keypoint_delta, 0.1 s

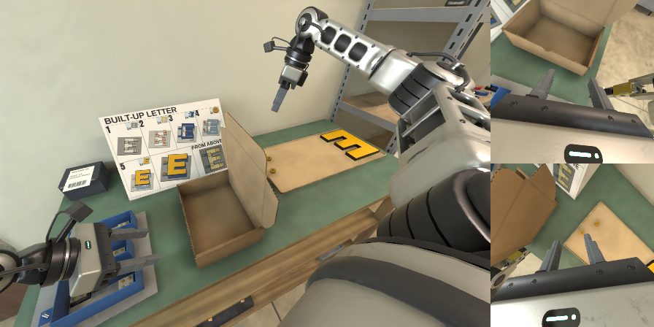R 98 217 562, -30 95 6, 22 1 98, 44. L -216 390 195, 59 64 49, 63 0 -78, 64. Base. Head -39 39. Camera 528, 0 63 78, 100 0 0

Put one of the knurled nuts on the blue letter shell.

R507543519523506493512505495 L500500500
